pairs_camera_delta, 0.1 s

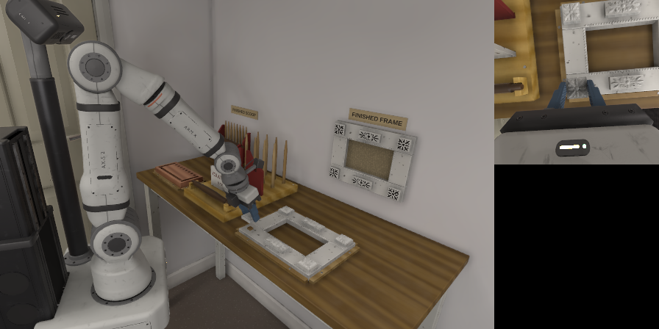R 11 154 964, 29 77 58, 65 28 -70, 39. Base. Camera 564, 2 -93 -36

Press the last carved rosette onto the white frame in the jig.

position x=-1 y=+4 z=-1 rotation rx=-0.2 ry=-0.2 rz=+0.1 grip=-39 | base forward=+0 left=+0 turn_left=+0.0
